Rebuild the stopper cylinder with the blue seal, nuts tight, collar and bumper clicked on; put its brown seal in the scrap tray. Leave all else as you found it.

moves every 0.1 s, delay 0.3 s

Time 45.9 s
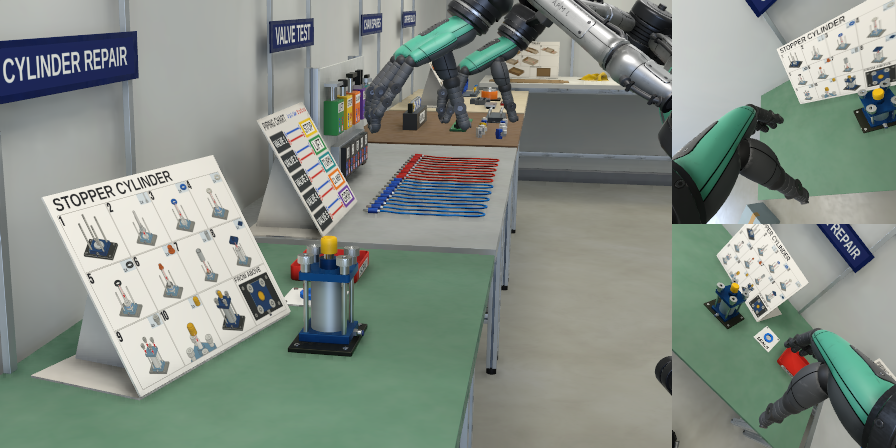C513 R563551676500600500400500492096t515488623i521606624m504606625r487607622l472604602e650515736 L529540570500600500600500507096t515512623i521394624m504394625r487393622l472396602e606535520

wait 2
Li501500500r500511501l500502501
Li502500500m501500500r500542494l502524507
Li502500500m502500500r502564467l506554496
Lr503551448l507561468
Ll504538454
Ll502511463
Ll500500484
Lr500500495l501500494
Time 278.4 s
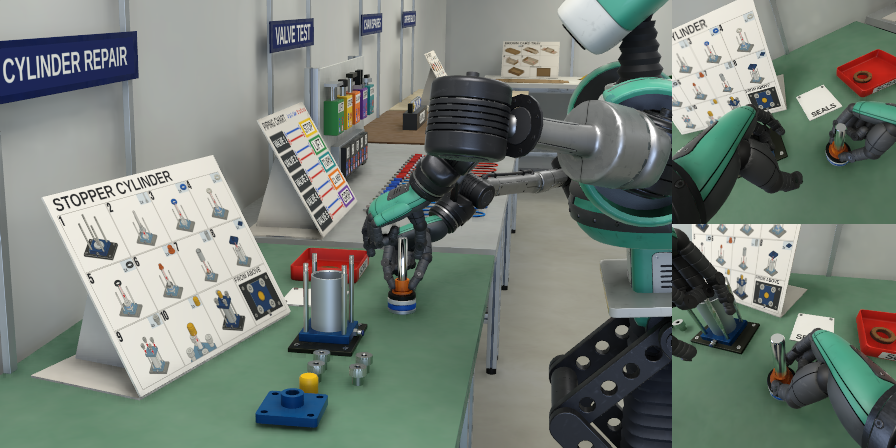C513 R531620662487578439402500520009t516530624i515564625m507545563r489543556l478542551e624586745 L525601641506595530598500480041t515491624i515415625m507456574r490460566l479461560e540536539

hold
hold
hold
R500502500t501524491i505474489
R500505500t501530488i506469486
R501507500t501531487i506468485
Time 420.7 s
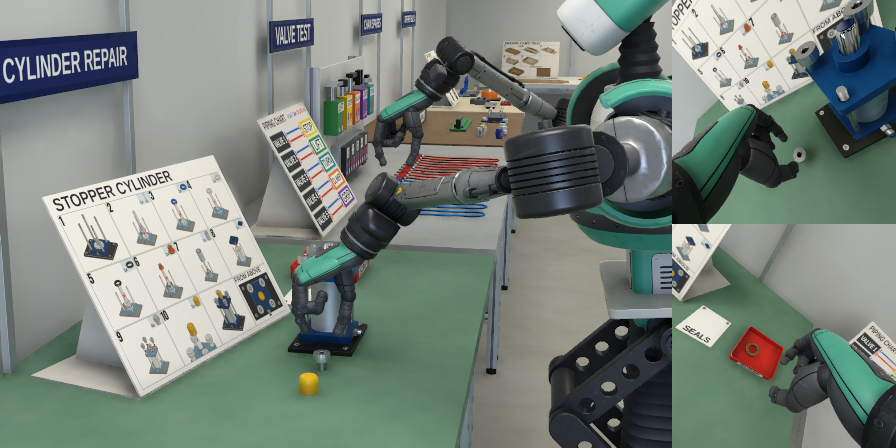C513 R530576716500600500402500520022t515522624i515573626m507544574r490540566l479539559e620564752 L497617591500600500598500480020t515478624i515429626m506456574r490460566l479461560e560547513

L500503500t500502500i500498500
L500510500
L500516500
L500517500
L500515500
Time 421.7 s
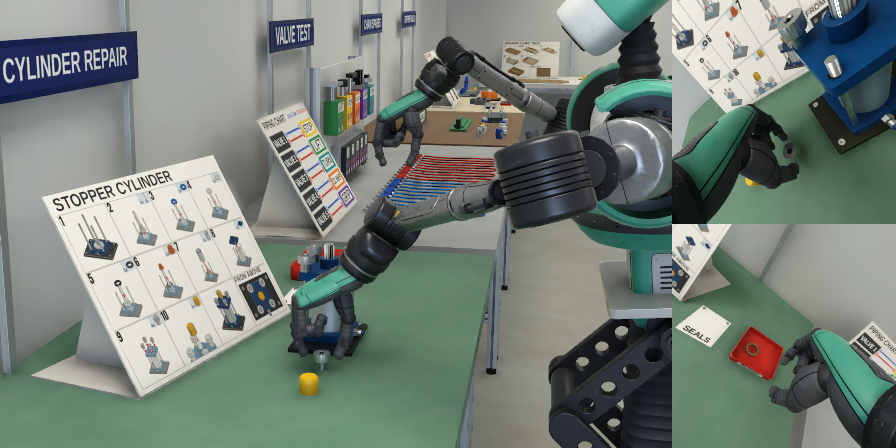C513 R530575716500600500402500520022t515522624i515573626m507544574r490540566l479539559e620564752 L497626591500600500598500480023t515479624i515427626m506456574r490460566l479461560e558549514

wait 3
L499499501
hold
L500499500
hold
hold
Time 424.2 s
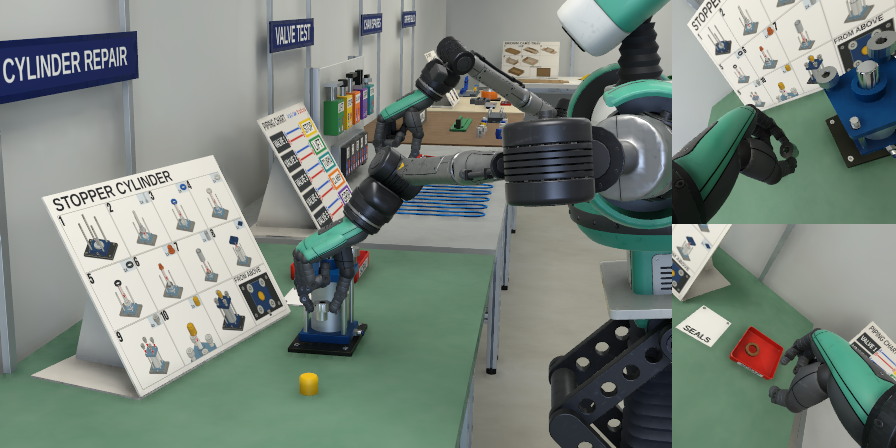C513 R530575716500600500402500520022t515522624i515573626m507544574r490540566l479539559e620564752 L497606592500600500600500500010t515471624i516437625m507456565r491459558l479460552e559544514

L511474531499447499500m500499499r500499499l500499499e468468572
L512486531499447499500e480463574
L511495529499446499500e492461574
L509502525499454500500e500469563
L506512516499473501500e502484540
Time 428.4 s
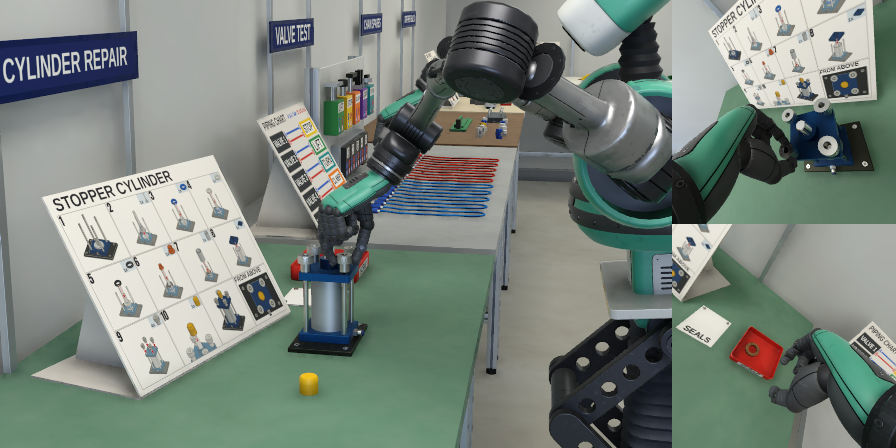C513 R530575716500600500402500520022t515522624i515573626m507544574r490540566l479539559e620563752 L505597615501600499598500519010t516471624i515437625m507455562r490457556l478458551e547518539

L500500500501539500500
L500500500501539500500e502524488
L500500500501540499500e495533493
L500500500500540499500
L500500500500543500500
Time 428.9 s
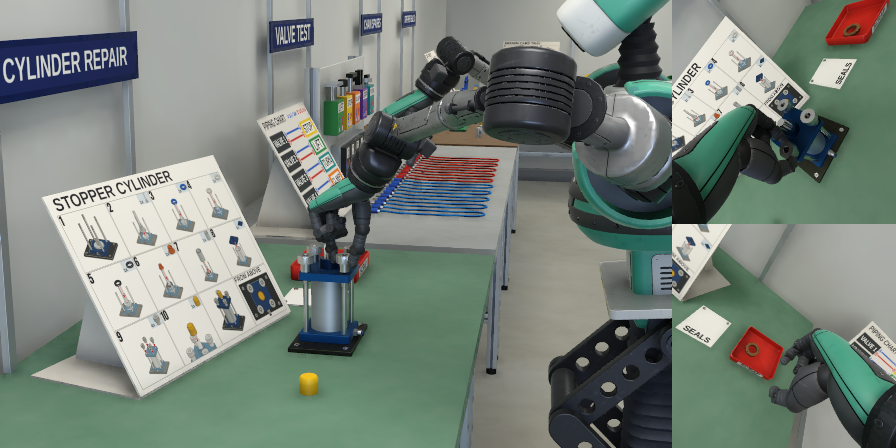C513 R530575716500600500402500520022t515522624i515573626m507544574r490540566l479539559e620563752 L505597615500600499570500428010t516470624i515437625m507455562r490457556l478458551e555528522

L501500500500546500500
L501501500500550500500
L501501500500555500500e473508534
L501501501500559500500t500485495i503517494
L501500501500560500500e473504548
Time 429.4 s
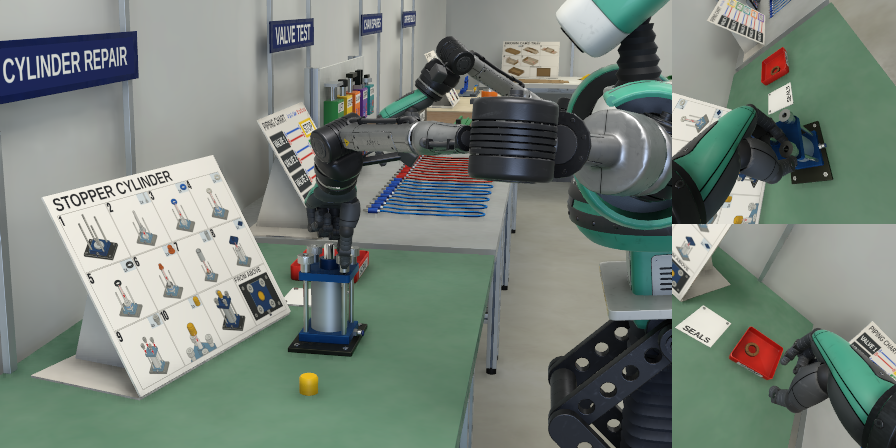C513 R530575716500600500402500520022t515522624i515573626m507544574r490540566l479539559e620563752 L505597615500600499508500400009t516470624i515436625m507455562r490457556l478458551e550540524

L501501500499560500500
L500501500499561500500e481500553
L500500500499553500500
L500500500499531500500
hold
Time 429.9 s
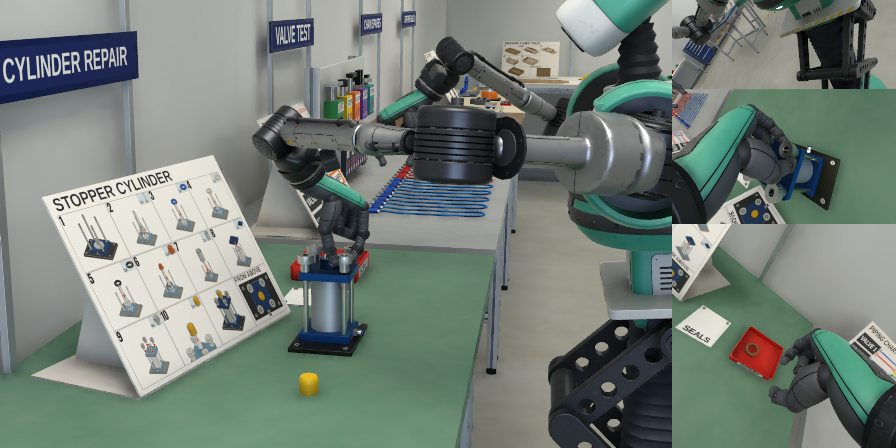C513 R530576716500600500402500520022t515522624i515573626m507544574r490540566l479539559e620563752 L505597615500600501418500442009t515470624i515436625m507455562r490457556l478458551e536544545

hold
L500500500499500501500
L500500500499498501500t500489497i501510497
L499499500499492500500t500497499i500502499
L499498499500482500500t500501500i500499500e503498487
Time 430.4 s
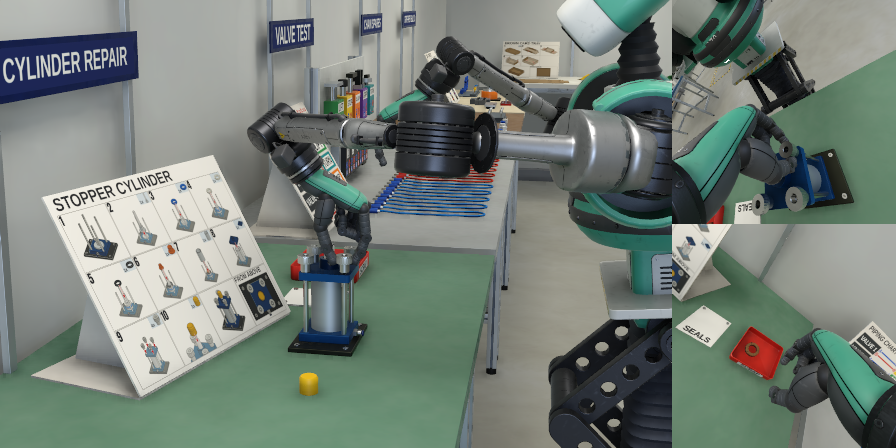C513 R530575716500600500402500520022t515522624i515573626m507544574r490540566l479539559e620563752 L505597615501600501400501499009t515470624i515437625m507455562r490457556l478458551e533544557

L500497499500463501500t500502500i500499500
L500495499500447501500t500502500i500499500e514497456
L500495499501440500500t501502500i500499500e520495450
L500496498501439500500e526495448
L500498498501439500500e529493452
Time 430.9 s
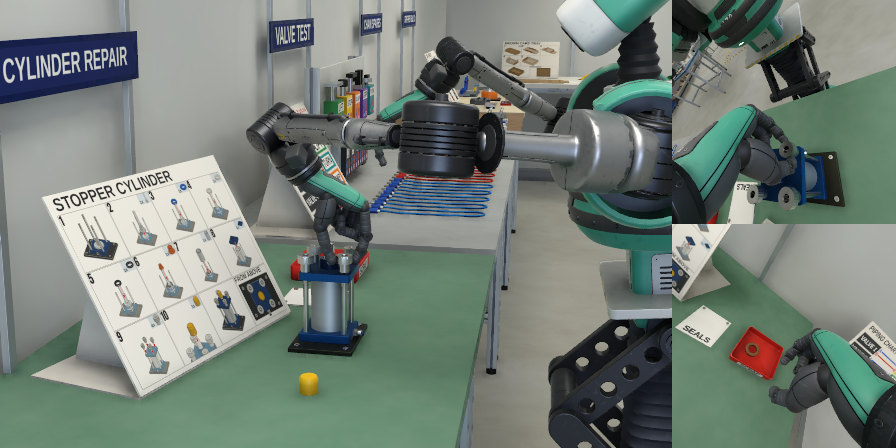C513 R530576716500600500402500520022t515522624i515573626m507544574r490540566l479539559e620563752 L505597615500600499404499470012t515472624i515434625m507455562r490457556l478458551e534543551

L500499499501441500500
L500498500501447501500
L500499500501452501500e522486479
L500499499501456501500t500501500m500500501r500500501l500500501
L500499499501458501500m500501505r500501504l500502504
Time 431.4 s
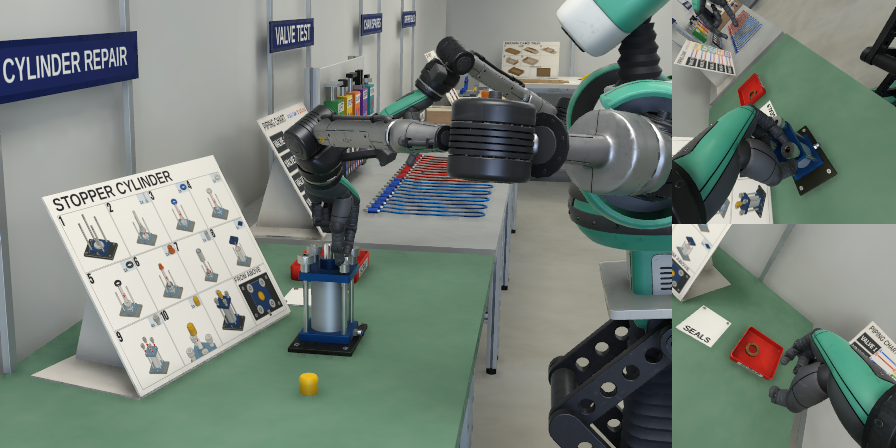C513 R530575716500600500402500520022t515522624i515573626m507544574r490540566l479539559e620563752 L505596615501600499483499401015t516474624i515433625m507455562r490457556l478458551e547540527

L501499500501460501500i500499500m500502507r500501503l500501503
L501499500500458500500t500501500m500501505l500500503e498500502
L500499500500455500500m500500505r500500502l500500503
L499499500500451501500m499500504
L499499501499446501500r500503504
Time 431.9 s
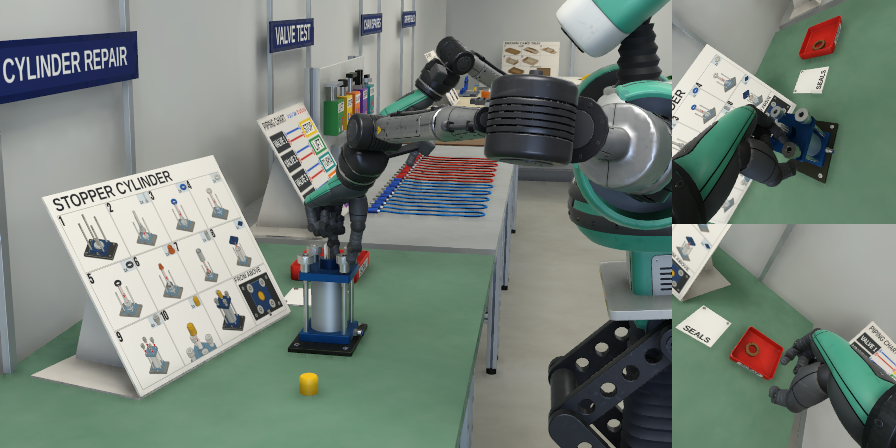C513 R530575716500600500402500520022t515522624i515573626m507544574r490540566l479539559e620564752 L505595615500600500560500420015t515474624i515433625m507456567r490458559l478460554e555533520

L500499501499442500500m500500502r500502504l500500502
L500500501499440500500m500500502e472484553
L501500501499439500500r500499503l501501503
L502501501499439500500e478495558
L502503501499439499500l501501501e485492557
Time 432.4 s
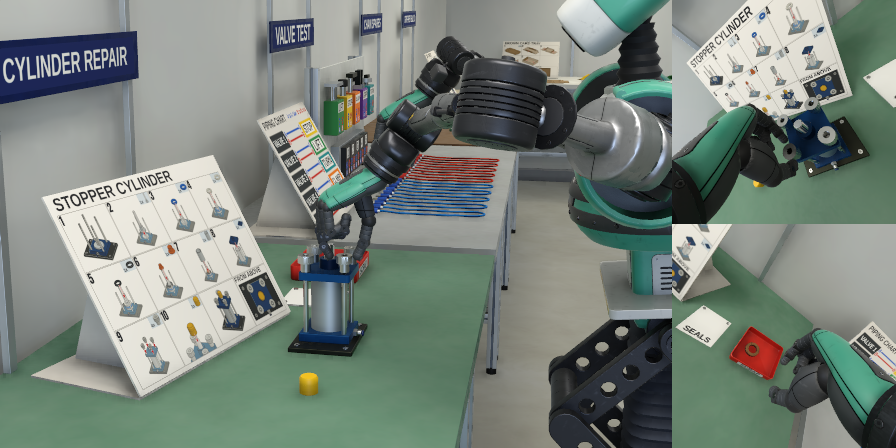C513 R530575716500600500402500520022t515522624i515573626m507544574r490540566l479539559e620563752 L505595614501600501600499501016t515475624i515431625m506457572r490461563l478460557e546530532

L502504501498439499500e494482556
L502503501499443499500e499484546
L502501501499464500500
L501500501
L500499500500498499500
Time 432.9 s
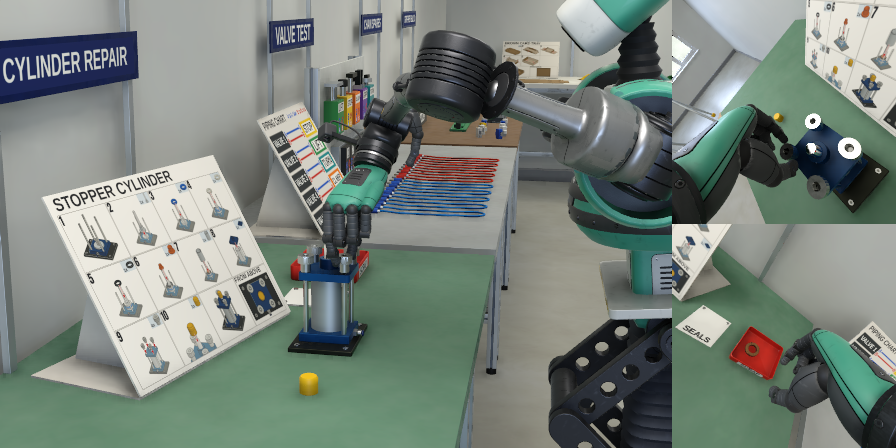C513 R530575716500600500402500520022t515522624i515573626m507544574r490540566l479539559e620563752 L505596615500600501542499591016t515475624i515431625m506457574r490460566l479461560e537523560

hold
Lt500498500i500502500
L501500500500501500500t500496500i500504500
L501500500500503500500
L500500500500507500500t500496500i500504500
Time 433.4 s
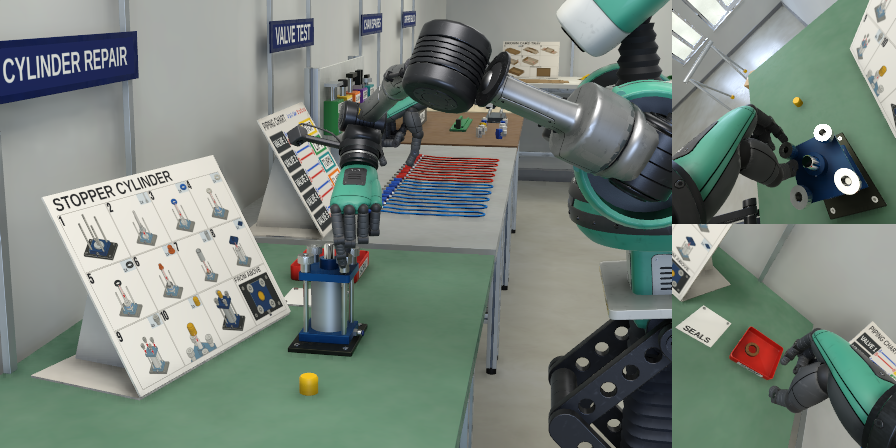C513 R530575716500600500402500520022t515522624i515573626m507544574r490540566l479539559e620563752 L505597615500600500511500599016t515475624i515431625m506457574r490460566l479461559e537522567

L500500500500515500500i500499500e503494495
L500499499500533500500t499500500i500501500
L499499499500550500500t500495499i501508498m500500499r500500499l500500499e510488471
L499499498500558500500t501488496i502514496m500500497r500500497l500500497
L499499498500560500500t501484495i502517495l501500497e515497452
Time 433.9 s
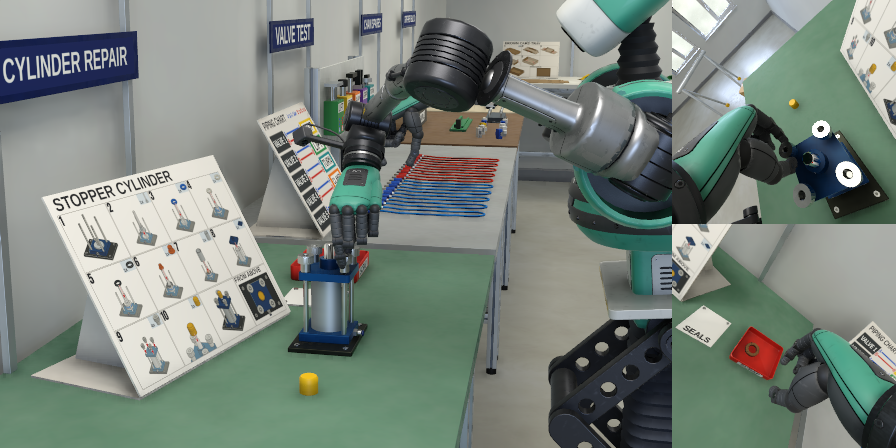C513 R530575716500600500402500520022t515522624i515573626m507544574r490540566l479539559e620563752 L505597615500600500523500597011t516471624i515433626m506457574r490460566l479461559e537521565

L500499498500561500500i502514496m500500497r500500497
L500499498500560501500t499483495m500500497r500500497l501499498e522510443
L499499497500558501500m500500497l500500498
L499499497500556500500i502514496m500500497r500500497l500500498e523519454
L499499497501550500500m500500497r500500497l500500498
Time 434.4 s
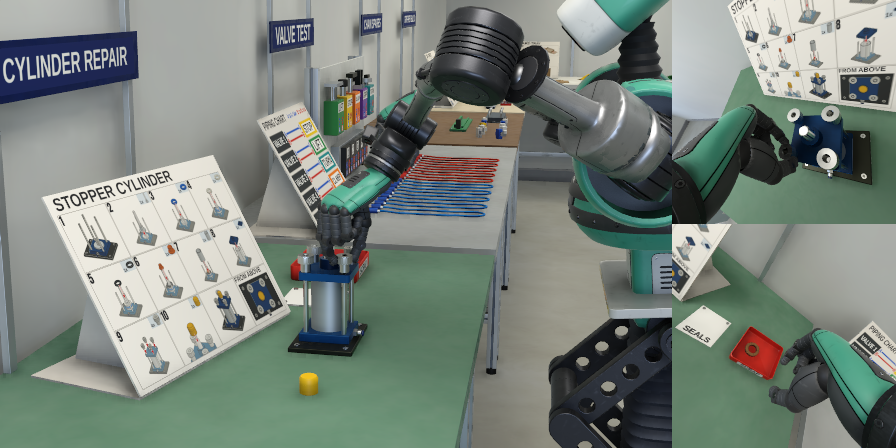C513 R530575716500600500402500520022t515522624i515573626m507544574r490540566l479539559e621563752 L505597615501600500595499530009t517471624i515437625m506457570r490460563l479461557e544519544

L498499498501544500500
L498500498501541500500t497485495i502515495m500500497r499499498l500499498
L498499499501540500500e501525489
L498499499501540500500e496530493
L498500498501540500500i502515495m500499499r500499499l500499499
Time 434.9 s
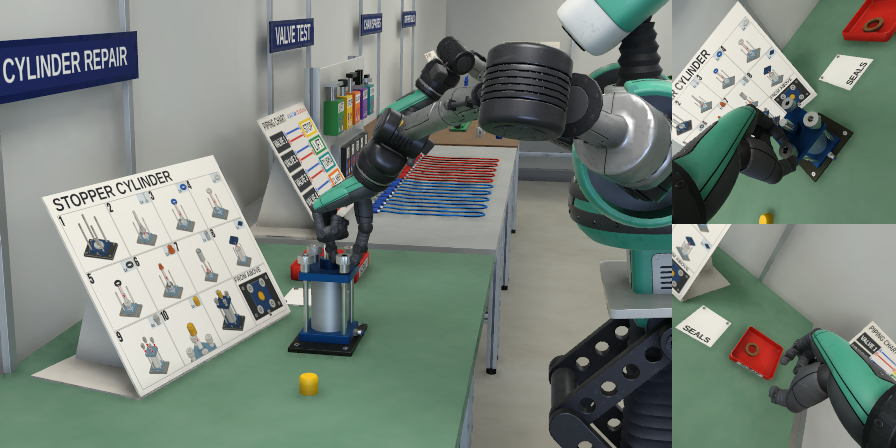C513 R530575716500600500402500520022t515522624i515573626m507544574r490540566l479539559e620563752 L505597615501600499579499438008t518470624i516436625m506457566r491460559l479460553e554527523

L498500498501544499500
L498499499500548499500
L498499500500552499500i503516495m500499499r500499499
L498500500501556499500e473508535
L498499501501559499500
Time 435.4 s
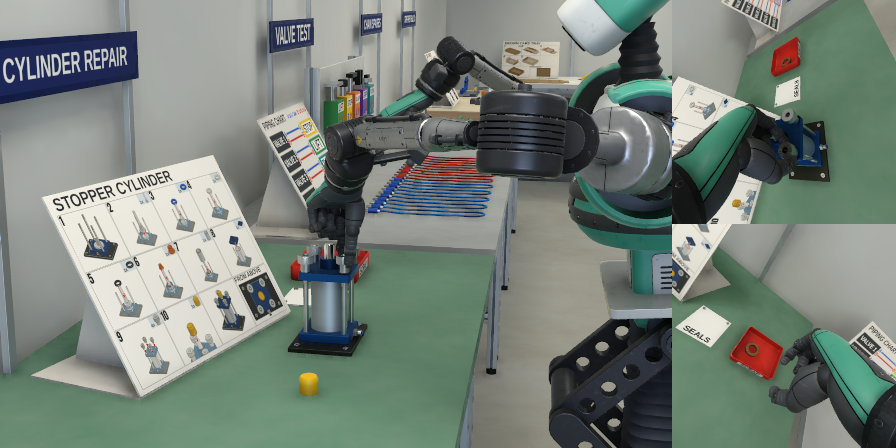C513 R530575716500600500402500520022t515522624i515573626m507544574r490540566l479539559e620563752 L505597615499600499523499403008t517469624i515436625m506456563r490459557l478459552e552539522

L499499502500560499500
L499500502499561499500e477502554
L500499502499561500500
L500499502499550500500e489498541
L500499502499526499500
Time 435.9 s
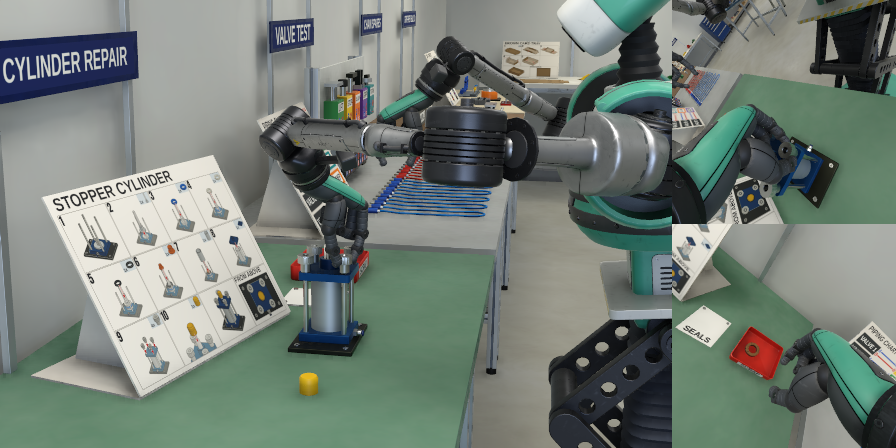C513 R530575716500600500402500520022t515522624i515573626m507544574r490540566l479539559e620563752 L505597615499600500423500437009t516469624i517436625m506455562r490458556l478459551e538544541

hold
L500499502500501500500
hold
hold
L500498502500494500500t499492498i500509497
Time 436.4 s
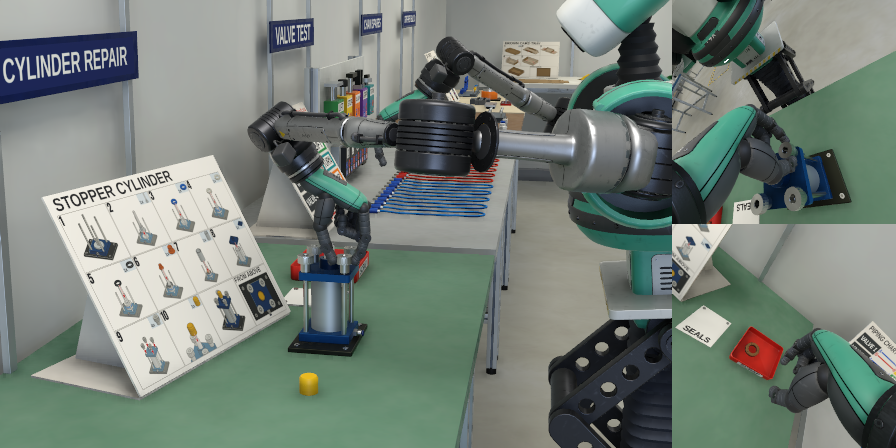C513 R530576716500600500402500520022t515522624i515573626m507544574r490540566l479539559e620563752 L505597615500600500400500499009t516469624i517436625m506455562r490458556l478459551e533543557

L500498502500484500500t500499500i500501500
L500496502500466500500t500501500i500499500e507498475
L500495501500449500500t500501500i500499500e513495460
L500495499501441500500t500502500i501498500e519497450
L501496498501439500500i500498500e525497447
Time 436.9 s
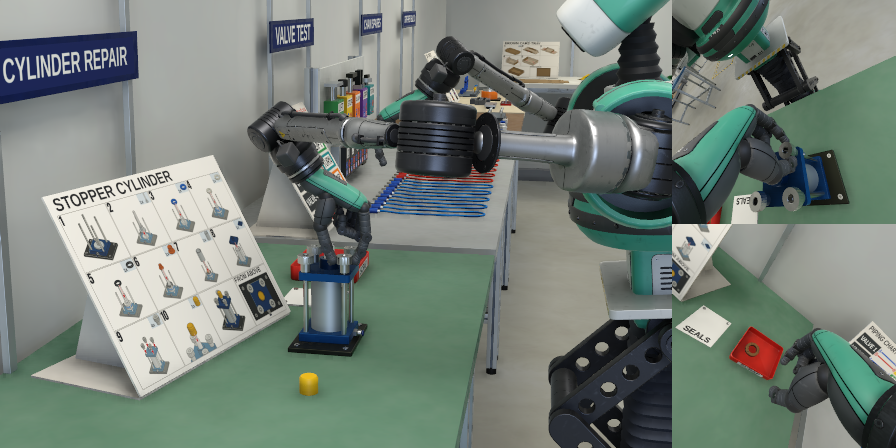C513 R530575716500600500402500520022t515522624i515573626m507544574r490540566l479539559e620563752 L505597615500600500401500489010t516470624i516435625m506455562r490458556l478459551e533544555

L500498498501438500500e529495450
L500498499501439500500t499502500m500501504r500502502l500501502
Re500499500 L501498500502445500500i499500500m500501506r500503503l500501504e528491467
L501499500502451500500e523487477
L500499500501455500500i499500500m500500506r500500505l500500503
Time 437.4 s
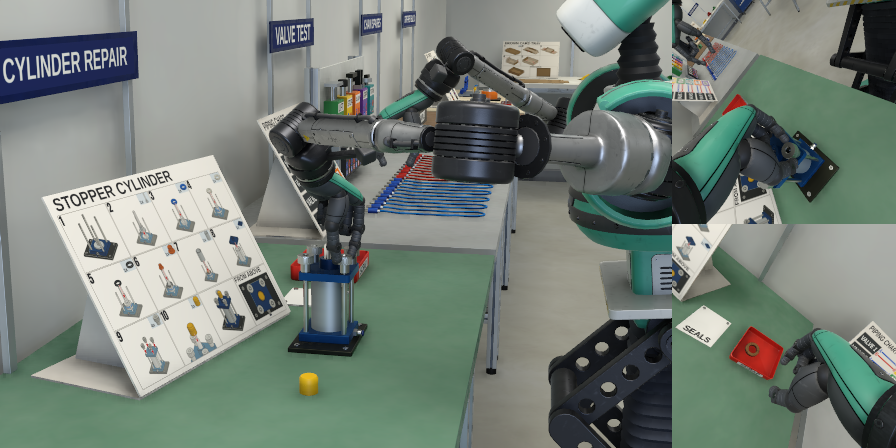C513 R530576716500600500402500520022t515522624i515573626m507544574r490540566l479539559e620563752 L505595615499600498458498409014t516473624i517432626m506455562r490458556l478459551e544541531

L500499500501457500500m500500505r500500504e513483492
L500499500501458500500m500500502l500500502e507486498
L500500499500457500500t500501500m500500502r500500502e500499500
L500500499500454500500m500500502r500500502l500500502e492504507
L499500500500451501500r500500502
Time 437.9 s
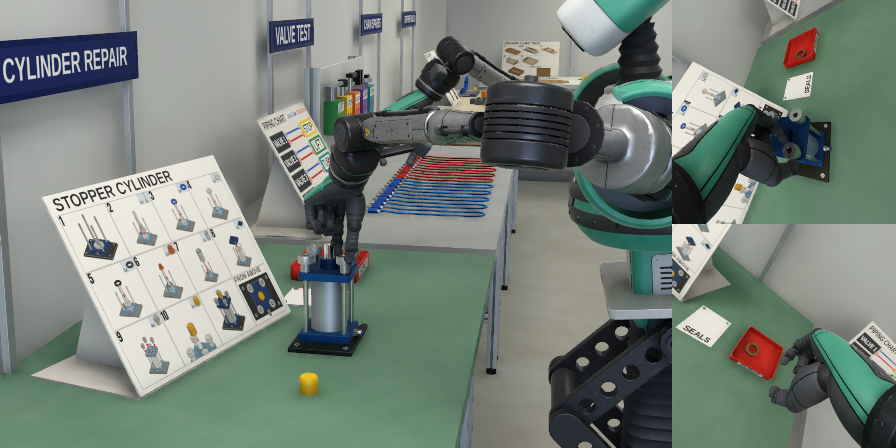C513 R530575716500600500402500520022t515522624i515573626m507544574r490540566l479539559e620563752 L505595615500600499545499411015t515474624i516432626m507456571r490460562l478459556e555534520

L500500501499447501500m500500502r500499502l501501502
L500500501499442500500e473482543
L500499501499439500500
L500499501499439500500e474488557
L502502501499439500500
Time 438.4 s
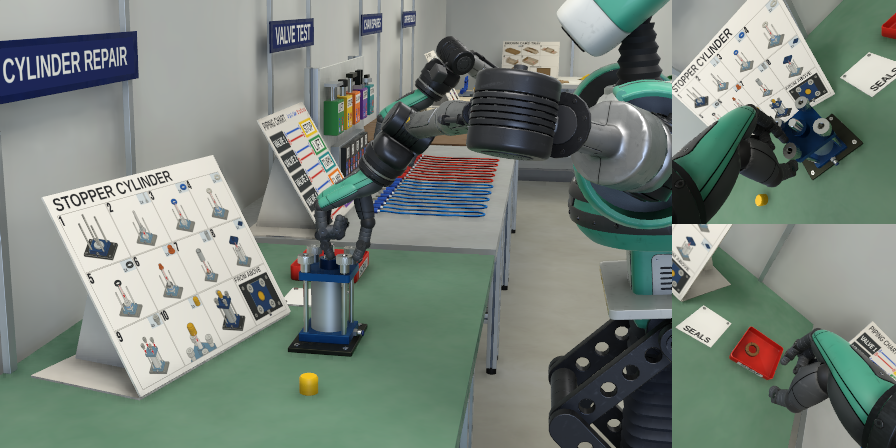C513 R530575716500600500402500520022t515522624i515573626m507544574r490540566l479539559e620563752 L505595614501600501597499477016t515475624i516432626m507456574r490460565l478460558e550532526

L502503501499439500500e484494555
L502505501498439499500e493483555
L502503501498442499500e501477551
L502501501499462499500e503484534
L501500501500485499500
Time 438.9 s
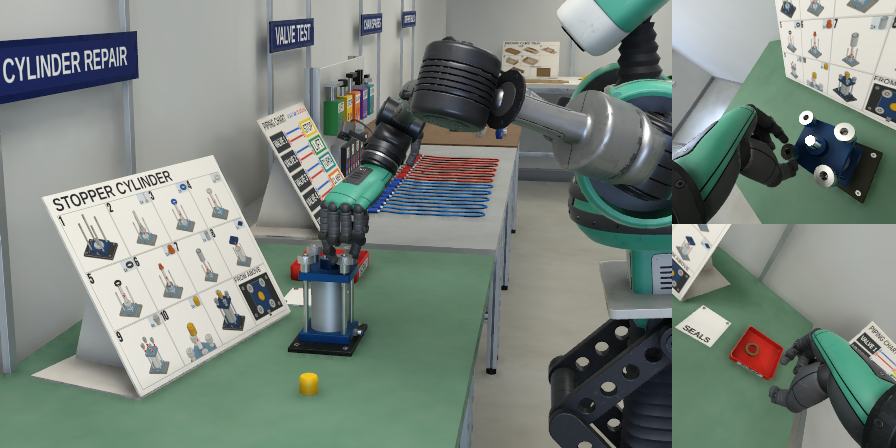C513 R530576716500600500402500520022t515522624i515573626m507544574r490540566l479539559e620563752 L505596615499600502563499577016t515475624i516432626m507457574r490460566l479461559e537526553

L500499499500497499500
L501500499
Lt500499500i500503499
L501500501500501500500t500496500i500506500
L500500500500502500500
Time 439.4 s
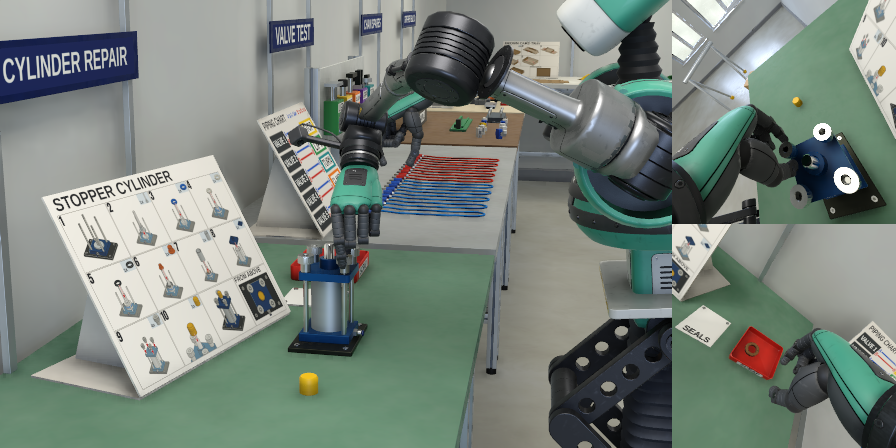C513 R530576716500600500402500520022t515522624i515573626m507544574r490540566l479539559e620563752 L505597615500600500512500599016t515475624i516432626m507457574r490460566l479461559e538520568

L500499500500507500500t500496500i500499500
L500500500500513500500t500496500i500498499
L499500499500530500500t500499500i500506499
L499499499500549500500t500493498i501513497m500500498r500500498l500500499
L500499498500558500500t500486496i502519495m500500497r500500497l500500497e513490460
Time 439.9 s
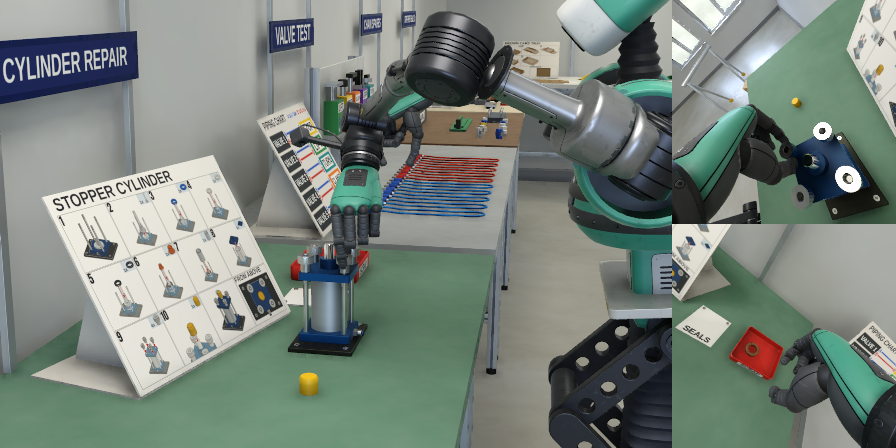C513 R530576716500600500402500520022t515522624i515573626m507544574r490540566l479539559e620563752 L505597615500600500517500599011t515472624i515434626m507456574r490460566l479461559e538520567

L500499498500560500500t500483494i503518494m500500497l501500497
L500499498500561500500m500500497r500500497e518503446
L500499498500561500500m500500497r500500497l501499498
L500499498500560500500t499484495m500500497l500500498e521525441
L500499497500558501500m500500497r500500497l500500498
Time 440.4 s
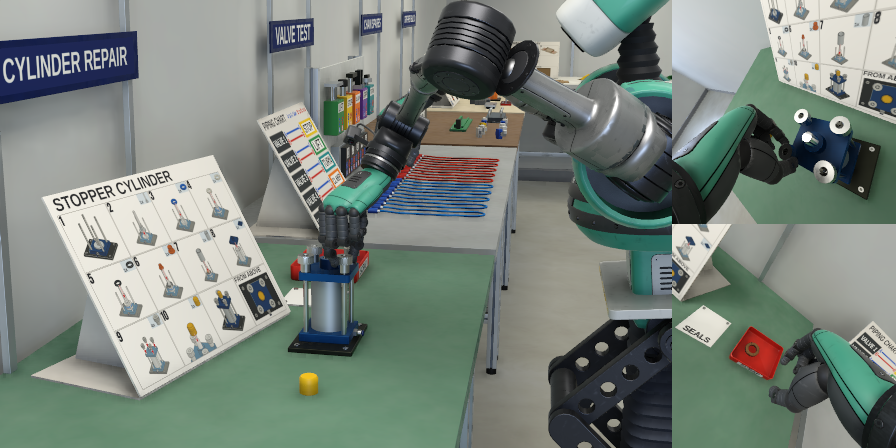C513 R530576716500600500402500520022t515522624i515573626m507544574r490540566l479539559e620563752 L505597615500600500578500562009t517471624i515437625m507456572r490460564l479460557e543517551

L500499497501552501500m500500497l500500498
L500499497501545500500t497483495m500500497r500499497l500499498
L499499498501541500500
L499499498501540500500i503518494m500500497l500499498e503520489
L498499498501540500500r499499498
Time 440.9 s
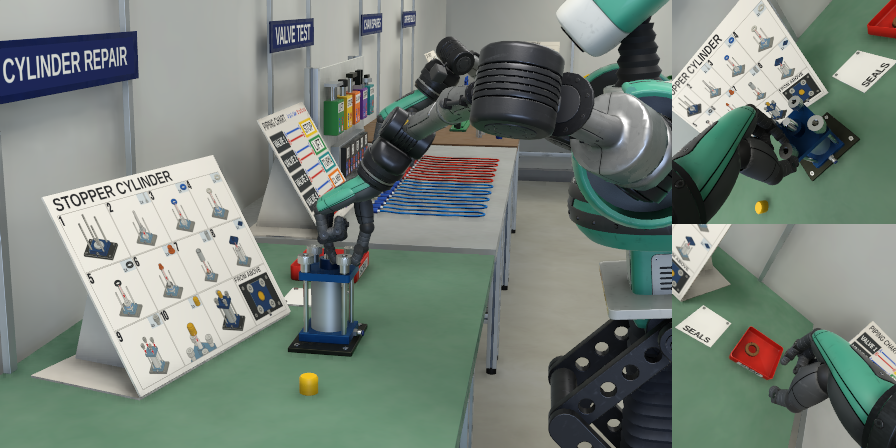C513 R530576716500600500402500520022t515522624i515573626m507544574r490540566l479539559e620563752 L505597615500600499588499452009t518471624i515437625m507456567r490460559l479460554e553527525

L498499498500541500500
L498499498500543500500t497485495m500499499r499499499l500499499
L498500499501546499500
L498500499501550499500
L498499500500555499500e472508536
